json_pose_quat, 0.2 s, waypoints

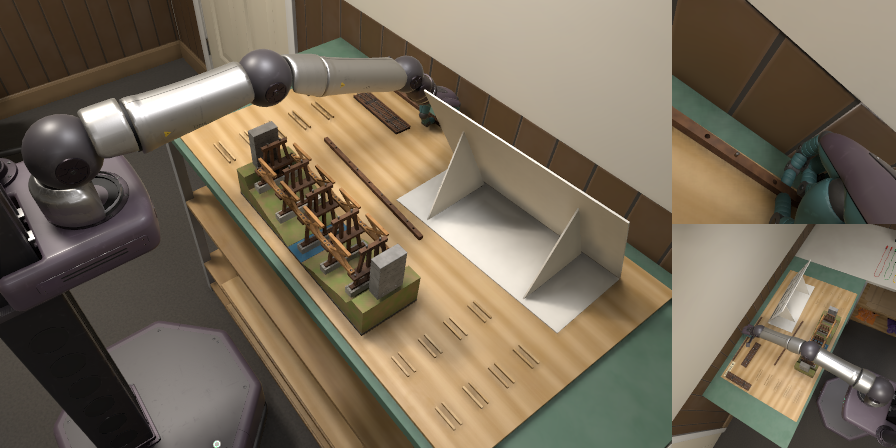R 875 -22 4, 9 -1 -100, 100 -3 9, 0, tips 18 35 105, 19 56 108, 6 43 70, -10 40 61, -21 40 55. Base. Camera 28 -783 861, 39 55 -74, 81 -58 0
{"arm": {"position": [0.875, -0.022, 0.004], "rotation": [0.034, 0.716, 0.697, 0.030], "gripper": 0.000, "thumb": [0.018, 0.035, 0.105], "index": [0.019, 0.056, 0.108], "middle": [0.006, 0.043, 0.070], "ring": [-0.010, 0.040, 0.061], "little": [-0.021, 0.040, 0.055]}, "base": [0.000, 0.000, 0.000]}

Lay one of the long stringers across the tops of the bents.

{"arm": {"position": [0.875, -0.021, 0.009], "thumb": [0.019, 0.042, 0.103], "index": [0.021, 0.049, 0.104], "middle": [0.006, 0.043, 0.067], "ring": [-0.010, 0.040, 0.058], "little": [-0.021, 0.040, 0.054]}}
